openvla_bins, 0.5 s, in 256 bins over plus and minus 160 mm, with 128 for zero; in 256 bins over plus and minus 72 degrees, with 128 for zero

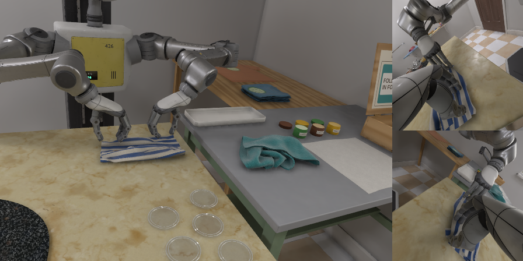R -270 16 916, -13 89 44, 90 -8 42, 38, tips 14 23 134, 25 78 135, 6 78 135, -11 78 132. L -109 1 991, -13 89 44, 90 -8 42, 38, tips 14 -24 134, 25 -77 135, 6 -78 136, -11 -78 132. Base. Camera 1245, 13 -89 -44

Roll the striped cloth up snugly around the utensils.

128 142 134 128 128 128 94 128 128 128 129 127 129 128 128 128 128 128 128 127 141 135 128 128 128 93 128 128 128 128 128 128 128 128 128 128 128 128 128 128 128
